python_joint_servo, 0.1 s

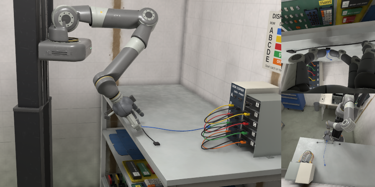R joints -17 85 -35 136 117 105 90, 428 -86 32, 59 20 -78, -18 98 12, 8, tips 0 -17 158, 30 109 169, 0 14 160, -30 99 174. Torso joints 947. Base. Camera 432 -1663 613, 0 97 -26, 100 2 5
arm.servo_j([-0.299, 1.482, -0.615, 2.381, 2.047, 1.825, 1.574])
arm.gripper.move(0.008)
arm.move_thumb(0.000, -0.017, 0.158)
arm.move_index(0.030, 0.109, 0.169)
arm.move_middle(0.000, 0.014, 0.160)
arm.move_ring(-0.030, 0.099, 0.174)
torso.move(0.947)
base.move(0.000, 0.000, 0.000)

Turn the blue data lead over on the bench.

arm.servo_j([-0.369, 1.379, -0.759, 2.423, 1.870, 1.734, 1.638])
arm.gripper.move(0.000)
arm.move_thumb(0.000, -0.014, 0.156)
arm.move_index(0.030, 0.101, 0.174)
arm.move_middle(0.000, 0.008, 0.158)
arm.move_ring(-0.030, 0.095, 0.176)
torso.move(0.949)
